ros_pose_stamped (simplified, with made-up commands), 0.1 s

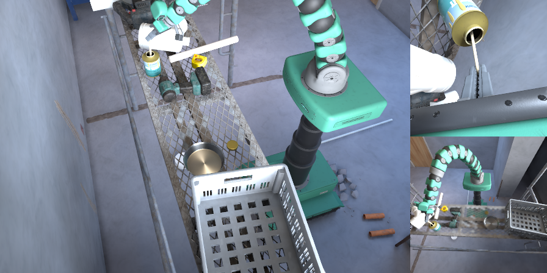R 653 -395 168, 65 -28 -71, 66 67 34, 4. Camera 786 790 1055, -17 -56 -81, -95 32 -2
pose: {position: {x: 0.6534, y: -0.3948, z: 0.1682}, orientation: {x: 0.404, y: 0.831, z: 0.016, w: 0.381}}
gripper: {position: 0.0039}

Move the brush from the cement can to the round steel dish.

pose: {position: {x: 0.6480, y: -0.4116, z: 0.2189}, orientation: {x: 0.404, y: 0.831, z: 0.016, w: 0.382}}
gripper: {position: 0.0000}
